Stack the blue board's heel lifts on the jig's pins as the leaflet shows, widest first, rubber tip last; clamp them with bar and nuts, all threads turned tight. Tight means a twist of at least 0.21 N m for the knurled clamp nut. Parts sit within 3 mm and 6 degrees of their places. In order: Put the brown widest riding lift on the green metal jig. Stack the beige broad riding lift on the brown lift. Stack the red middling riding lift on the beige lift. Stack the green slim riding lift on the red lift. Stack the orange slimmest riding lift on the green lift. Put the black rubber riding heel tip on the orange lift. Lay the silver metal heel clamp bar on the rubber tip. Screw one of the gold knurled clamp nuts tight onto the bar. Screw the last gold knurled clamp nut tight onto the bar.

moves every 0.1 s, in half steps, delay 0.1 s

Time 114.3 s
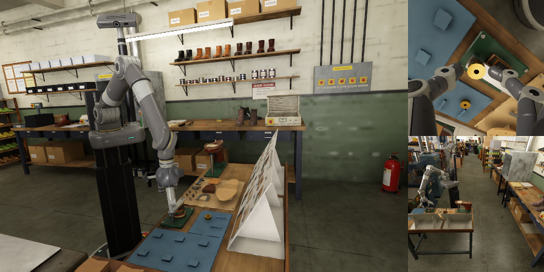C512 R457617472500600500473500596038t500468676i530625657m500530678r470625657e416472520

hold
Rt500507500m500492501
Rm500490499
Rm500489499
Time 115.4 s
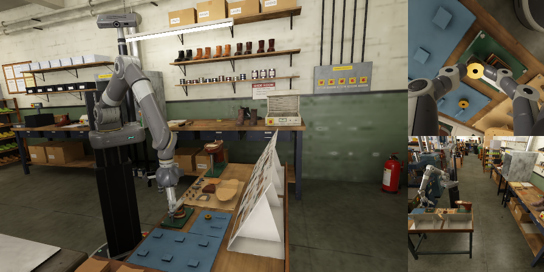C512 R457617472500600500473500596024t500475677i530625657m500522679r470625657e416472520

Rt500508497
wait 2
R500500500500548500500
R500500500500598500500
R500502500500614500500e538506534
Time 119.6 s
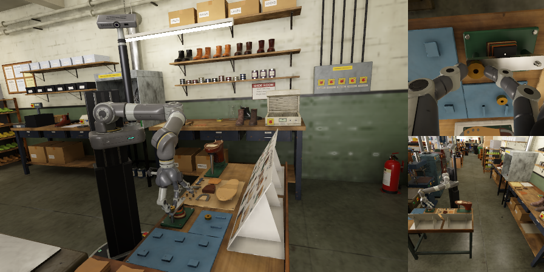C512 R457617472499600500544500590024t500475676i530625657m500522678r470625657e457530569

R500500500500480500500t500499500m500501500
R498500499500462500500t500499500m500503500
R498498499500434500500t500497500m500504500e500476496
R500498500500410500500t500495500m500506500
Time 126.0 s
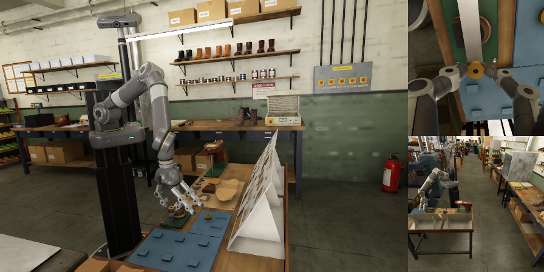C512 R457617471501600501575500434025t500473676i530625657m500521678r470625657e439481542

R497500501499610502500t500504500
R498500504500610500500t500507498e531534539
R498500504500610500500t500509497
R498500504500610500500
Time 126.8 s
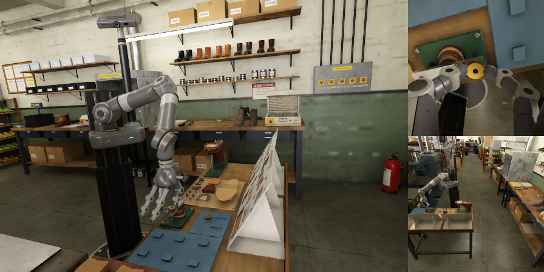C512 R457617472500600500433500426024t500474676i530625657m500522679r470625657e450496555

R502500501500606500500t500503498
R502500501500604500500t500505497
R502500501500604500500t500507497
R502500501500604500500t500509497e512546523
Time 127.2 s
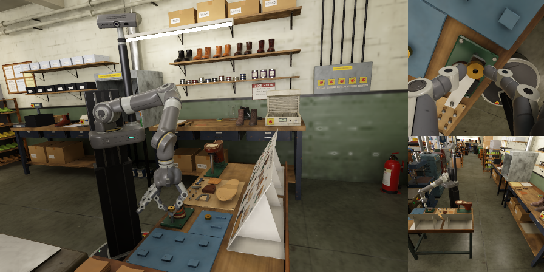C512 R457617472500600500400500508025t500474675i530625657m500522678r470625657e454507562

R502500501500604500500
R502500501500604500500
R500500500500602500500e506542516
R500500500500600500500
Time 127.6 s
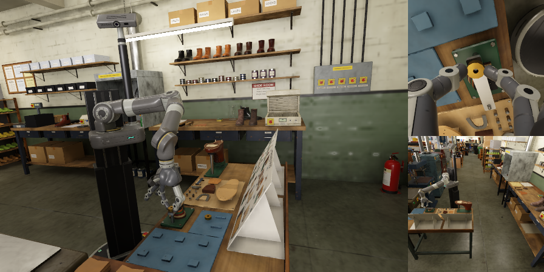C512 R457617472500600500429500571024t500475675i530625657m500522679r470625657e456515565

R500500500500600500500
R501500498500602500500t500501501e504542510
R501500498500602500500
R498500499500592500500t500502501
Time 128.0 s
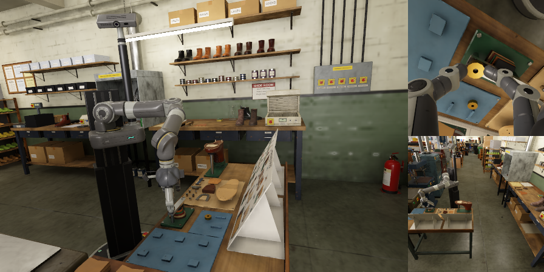C512 R457617472499600500500500600025t500474676i530625657m500522678r470625657e457524568

R499500497500558500500t500504500
Rt500506500
Rt500508498
hold
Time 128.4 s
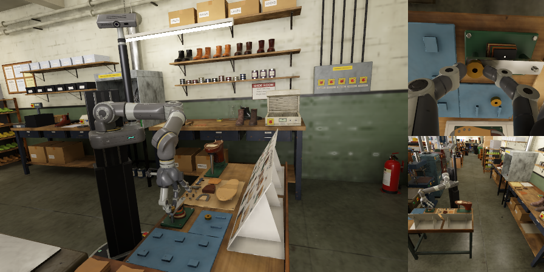C512 R458617472500600500534500594024t500474677i530625657m500521678r470625657e457529569

Rt500501499m500491497
Rm500497499
R496500498500492500500t500499500m500501500
R496502498500478500500t500498500m500502500
R496502498500462500500t500496500m500503499e500492500
R498502499500434500500t500495500m500503499
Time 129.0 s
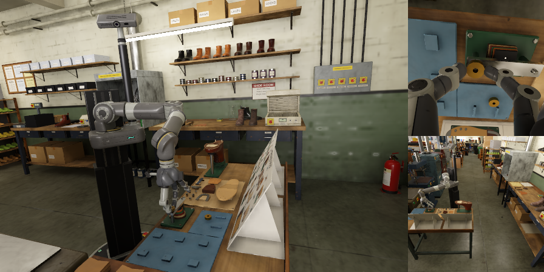C512 R458617472500600500527500596027t500473677i530625657m500523679r470625657e457528568

R500500500500408500500t500494500m500507500
R500500500500398500500t500497499m500505500e498462488
R498500499500398500500t500499499
R498500499500398500500
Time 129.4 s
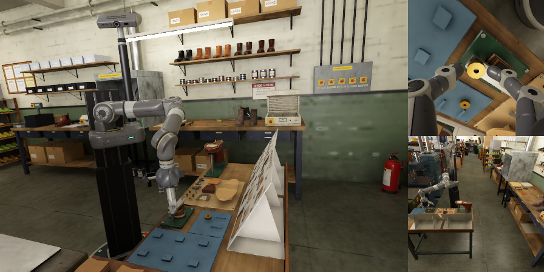C512 R457618472500600500465500594038t500467677i530625657m500529678r470625657e457522567

R500498500500398500500
R499498502500398500500e494462489
R499500502500400500500
R500500500500398500500
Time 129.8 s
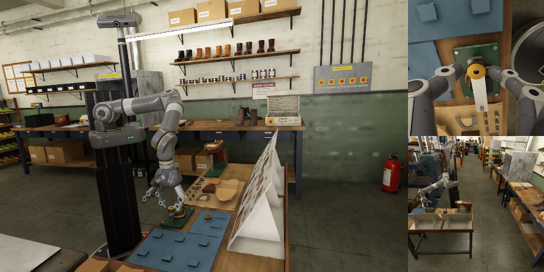C512 R457618472500600500409500541038t500468676i530625657m500529678r470625657e456512564

R501498498500396500500e488458482
R498498499500394500500
R499500502500394500500
R500498500500394500500e485460479
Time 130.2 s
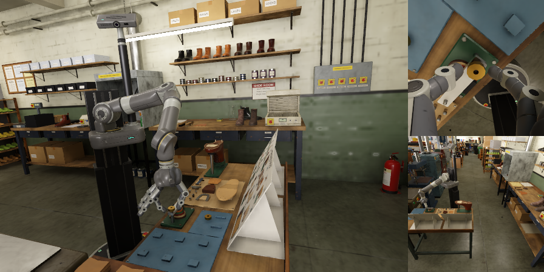C512 R457618472500600500407500463039t500468676i530625657m500529678r470625657e453503559

R500498500500394500500
R500500500500394500500
R500500500500392500500
R498498499500390500500e476464470
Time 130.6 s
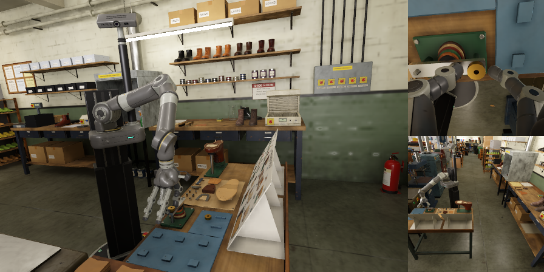C512 R457618472500600500464500407039t500468676i530625657m500529678r470625657e449493553

R498498499500388500500
R500500500500388500500
R500500500500390500500e471468466
R500500500500390500500
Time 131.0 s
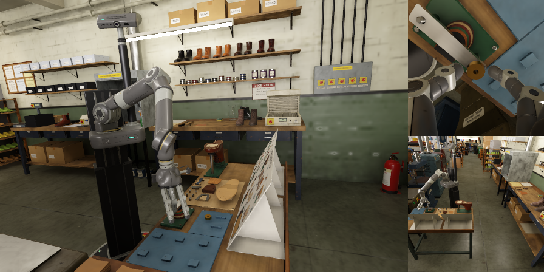C512 R457618472500600500557500418038t500468676i530625657m500529678r470625657e441483544

R500498500500388500500
R500498500500388500500e468476467
R498500499500388500500
R500500500500388500500
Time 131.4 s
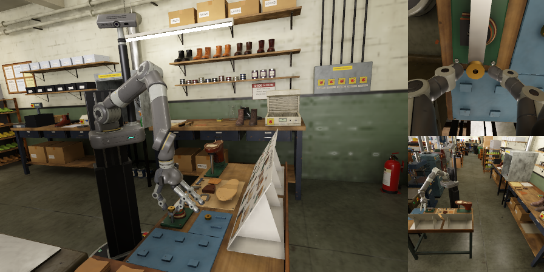C512 R457618472500600500599500490038t500468676i530625657m500529678r470625657e433478536

R500498500500390500500e468484467
R498500499500390500500
R500500500500388500500
R500500500500388500500
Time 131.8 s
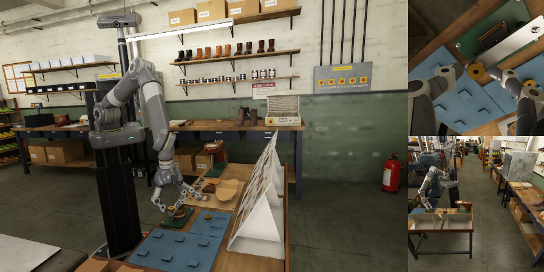C512 R457618472500600500579500561038t500468676i530625657m500530678r470625657e428475530

R500500500500390500500e471492470
R500498500500392500500
R500498500500408500500
R498500499500430500500
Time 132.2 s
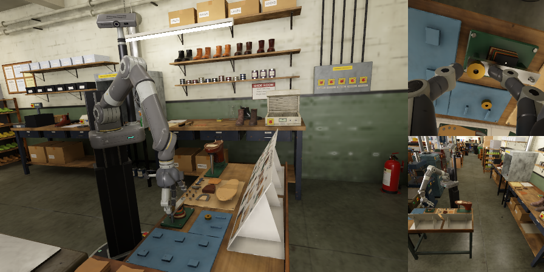C512 R457618472500600500506500600038t500468676i530625657m500530678r470625657e420473523

R500500500500440500500
R500500500500448500500e473502476
R500500500500472500500
hold
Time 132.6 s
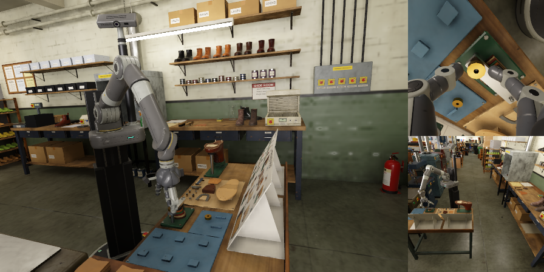C512 R457618472500600499457500590038t500468676i530625657m500530678r470625657e415472518

hold
Rt500502500m500498500
R498500499500500500500t500505500m500495500
hold
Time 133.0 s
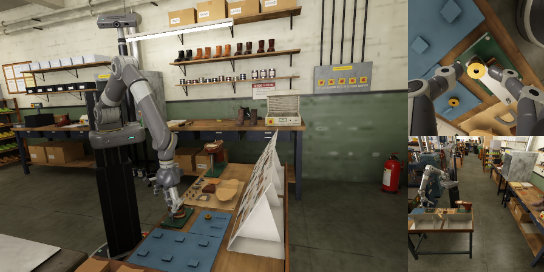C512 R457618472500600500455500589038t500468676i530625657m500529678r470625657e414472518

Rt500505500m500495500
Rt500505500m500495500
Rt500505500m500495500
R500500500t500505500m500501500
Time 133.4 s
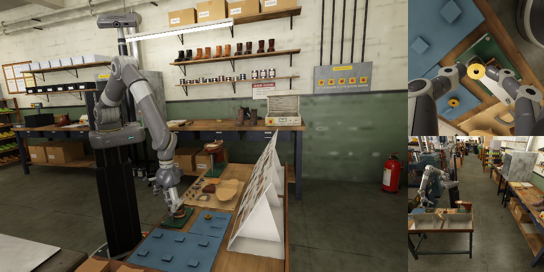C512 R457618472500600500454500589026t500474676i530625657m500524678r470625657e414472518

Rt500505498i500499501m500492497r500499501
Rt500512495i500494505m500480492r500493506
Rt500519492i500493506m500468486
Rt500520492i500493506m500468486r500492506
Rt500520492i500492506r500492506
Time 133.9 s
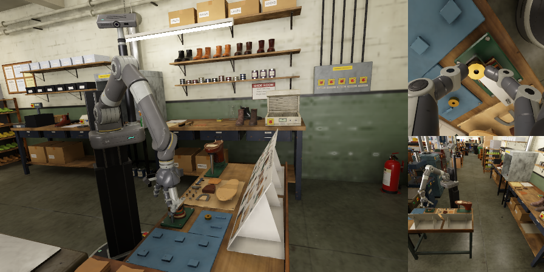C512 R457618472500600500454500589022t500477675i530619662m500522677r470619662e414472518

Ri500492506r500492506
Ri500492506r500492505
Ri500492505r500492505
Ri500501499r500503498
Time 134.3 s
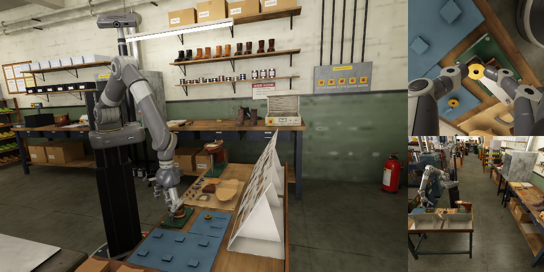C512 R457618472500600500454500589022t500477675i530612668m500522677r470611668e414472518

Ri500509493r500512492
Ri500512492
Ri500511491r500511491
Ri500510492r500507494
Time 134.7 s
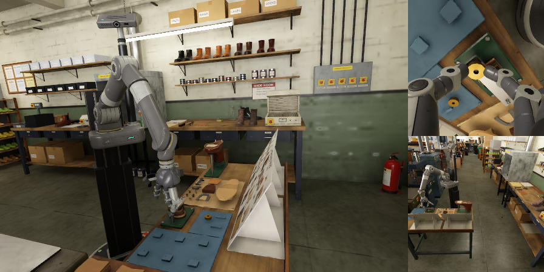C512 R457618472500600500454500589022t500477675i530618663m500522677r470619662e414472518

Rr500506494
Ri500505496
hold
hold
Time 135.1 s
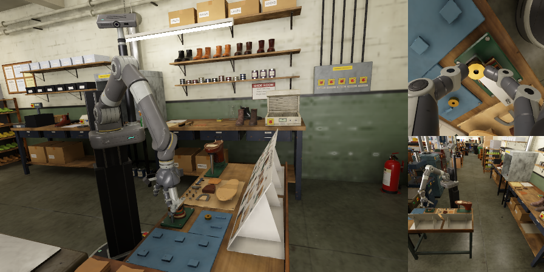C512 R457618472500600500454500589022t500477675i530626656m500522677r470625657e414472518

hold
R500500500500548500500
R500500500500596500500
R500500500500610500500
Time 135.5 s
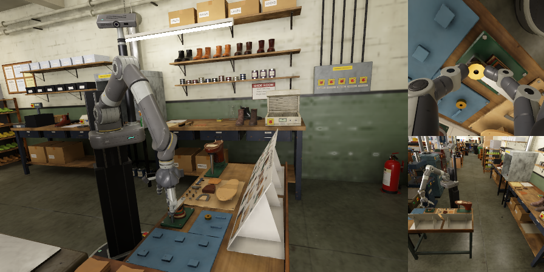C512 R457618472500600500489500599022t500477675i530626656m500522677r470626655e417473520

R500500500500610500500
R500500500500612500500
R500500500500612500500e537506535
R500500500500610500500
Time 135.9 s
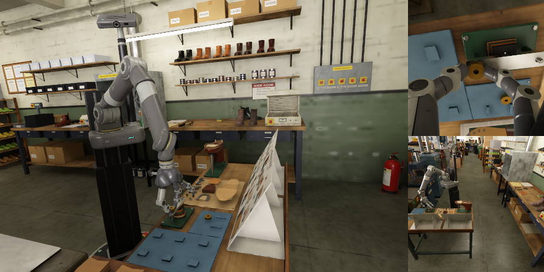C512 R457618472500600500568500573022t500477675i530626656m500522677r470626655e424474526

R500500500500610500500
R500500500500610500500e536514537
R500500500499610502500
R500500500499610502500
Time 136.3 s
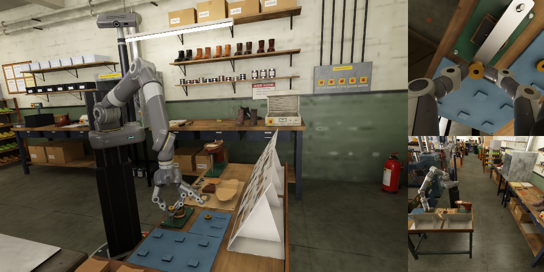C512 R457618472500600501600500507022t500477675i530625656m500522677r470626655e430476532

R500500500500610500500
R500500500500610500500e534524538
R500500500500610500500
R500500500500610500500
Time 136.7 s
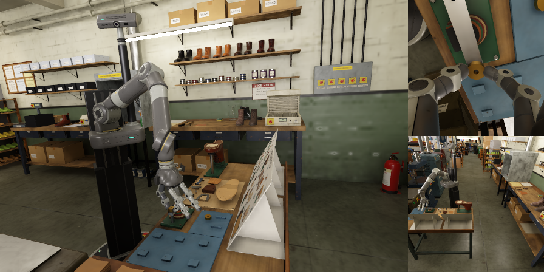C512 R457618472500600501571500429022t500477675i530625656m500521677r470626655e437480540

R500500500500610500500e534532538
R500500500499610502500
R500500500499610502500
R500500500500612500500
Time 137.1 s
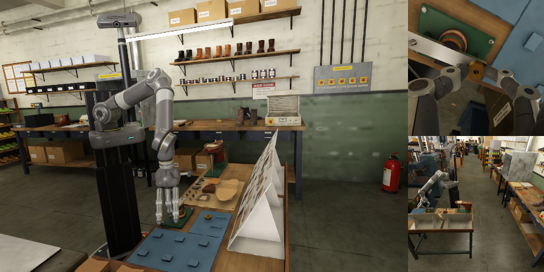C512 R457618472500600500493500400022t500477675i530625656m500522677r470626655e444487548

R500500500500612500500e526540535
R500500500500608500500
R500500500500606500500
R500500500500606500500e520544530
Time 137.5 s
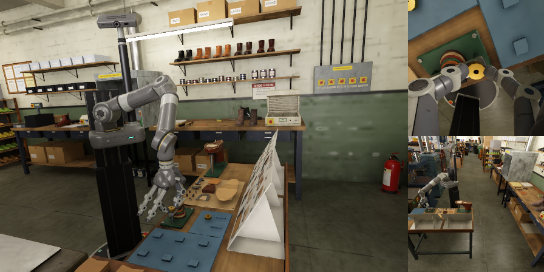C512 R457618472500600500421500439022t500477675i530625656m500522677r470626655e450496555

R500500500499606502500
R500500500499606502500
R500500500500606500500
R498500499500606500500e511542520
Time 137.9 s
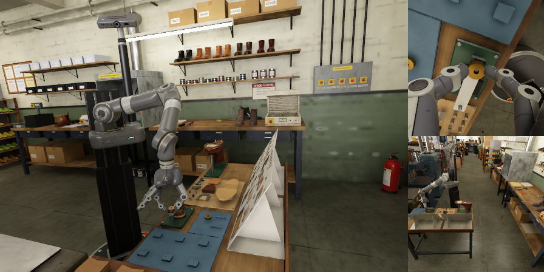C512 R457618472500600500403500525023t500476676i530625656m500522678r470626655e454507561

R499500502500608500500
R503502508501580498500
R507500509501536498500
hold
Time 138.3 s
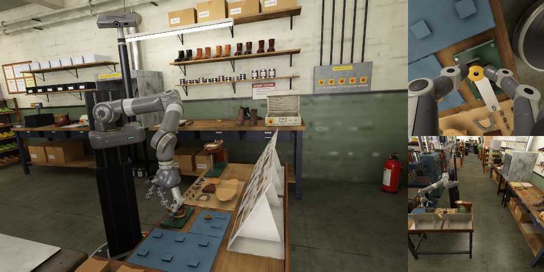C512 R457618471500600500431500572021t500477675i530625656m500521678r470626655e456514564

hold
R504500506500526500500e503516508
R504502506500550500500
R503502503501536498500
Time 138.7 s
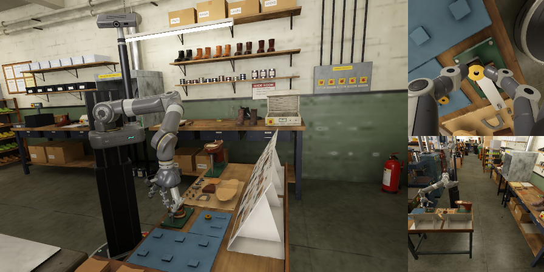C512 R457618471499600500442500582022t500476676i530625656m500522678r470626655e456515565

R503502503501514498500
Ri500502498r500500501
hold
Rt500516494m500476490
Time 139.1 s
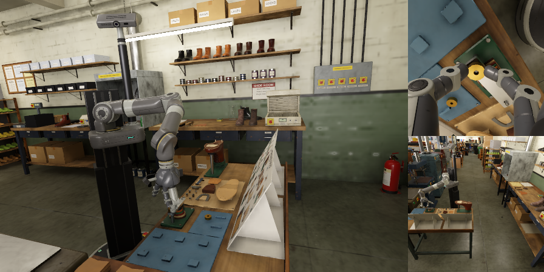C512 R457618471500600500451500587023t500476676i530626656m500522678r470626655e456517565

Rt500505498i500501500m500491497r500499500
Rt500499500m500501500r500500499
R503502503t500498500m500502500r500500499
Rt500497500m500503500r500501499
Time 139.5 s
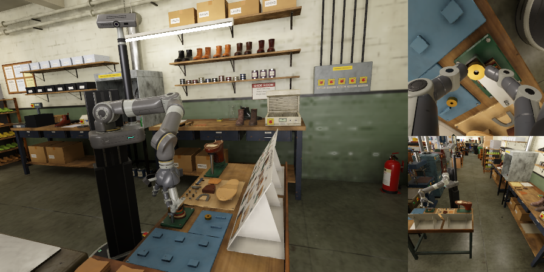C512 R457618471500600500452500588026t500475676i530626656m500524678r470625656e456517565

Rt500496500m500503500
Rt500491500i500499501m500508500r500500501
Rt500493500m500506500
hold
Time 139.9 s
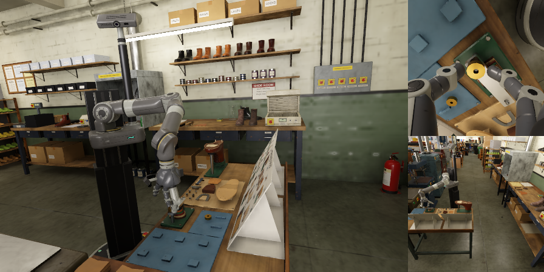C512 R457618472500600500452500588038t500469676i530626656m500530678r470627655e456517565

hold
Rr500499501
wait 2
R502476501500496500500
R506454501500486500500
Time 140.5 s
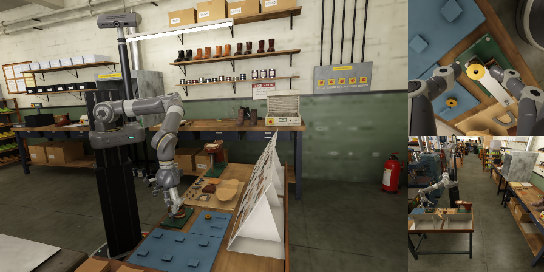C512 R457618472500600500451500587043t500466676i530625657m500532678r470625657e456517565

R525460502500454500500
R542480505500422500500e494466498
R550494504500406500500e494474493
R552498505500402500500e494474489
